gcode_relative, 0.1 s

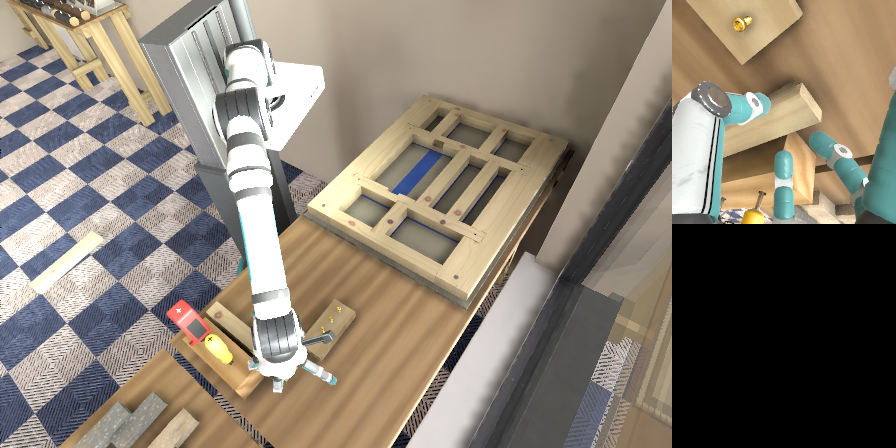R 376 -593 67, -25 8 -97, -29 -96 -1, 48, tips 0 -32 146, 112 -36 129, 19 26 147, -19 26 147, -113 -36 129. Base. Camera 689 -799 900, -32 55 -77, 92 37 -11

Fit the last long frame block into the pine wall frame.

G91 G1 X-0.1 Y-0.4 Z-0.2 A0.0 B0.0 C0.0 S48.1
